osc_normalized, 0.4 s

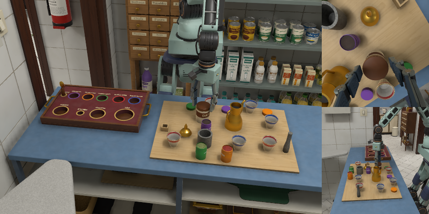R 507 89 95, 0 0 -100, -40 -92 0, 67. Base. Camera 1681 76 904, -81 -11 -58, -14 99 0

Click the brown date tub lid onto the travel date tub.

[0.000, 0.000, 0.090, 0.000, 0.000, 0.000, 0.03, 0.000, 0.000, 0.000]
